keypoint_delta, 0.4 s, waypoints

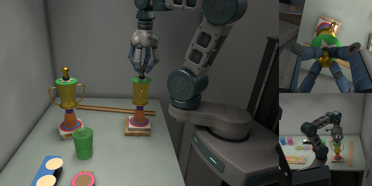R 26 257 812, 0 100 0, -92 0 38, 24, tips 0 -21 157, 21 0 157, 0 22 158, -22 0 157. Base. Camera 553, 2 41 91, 100 -5 0

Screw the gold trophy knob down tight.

R501499500468501489532501512t500510495i482500490m500480490r519500491 B500500500
